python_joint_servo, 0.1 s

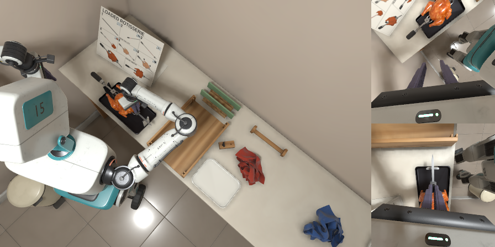R joints 104 34 -99 112 -80 85 -162, 399 -115 140, 0 0 -100, -85 53 0, 7. L joints 129 52 -82 119 -53 108 25, 311 206 348, 9 0 -100, -76 -64 -7, 46. Torso joints 395. Base. Camera 14 -418 1286, 33 3 -94, 32 -94 9
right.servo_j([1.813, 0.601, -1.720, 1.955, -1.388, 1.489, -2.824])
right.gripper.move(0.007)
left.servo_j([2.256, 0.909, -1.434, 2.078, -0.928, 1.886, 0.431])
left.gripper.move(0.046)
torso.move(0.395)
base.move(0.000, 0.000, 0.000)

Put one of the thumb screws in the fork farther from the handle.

right.servo_j([1.804, 0.606, -1.727, 1.962, -1.400, 1.481, -2.820])
right.gripper.move(0.000)
